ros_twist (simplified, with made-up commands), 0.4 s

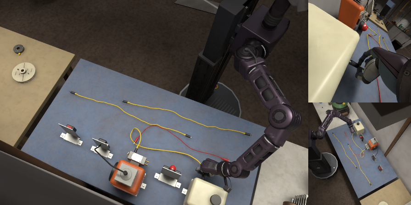R 246 -598 48, 3 -18 -98, -97 -23 1, 0, tips 12 33 90, 17 47 92, 6 38 52, -8 36 47, -18 35 43. Base. Camera 180 -891 1197, -27 32 -91, 74 68 2

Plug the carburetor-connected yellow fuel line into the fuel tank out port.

twist: {linear: {x: 0.011, y: -0.013, z: 0.001}, angular: {x: 0.00, y: 0.00, z: 0.00}}
gripper: {position: 0.000}
thumb: {thumb_x: 0.000, thumb_y: 0.000, thumb_z: 0.000}
index: {index_x: 0.000, index_y: 0.000, index_z: 0.000}
middle: {middle_x: 0.000, middle_y: 0.000, middle_z: 0.000}
ring: {ring_x: 0.000, ring_y: 0.000, ring_z: 0.000}
little: {little_x: 0.000, little_y: 0.000, little_z: 0.000}
cmd_vel: {linear: {x: 0.000, y: 0.000}, angular: {z: 0.000}}
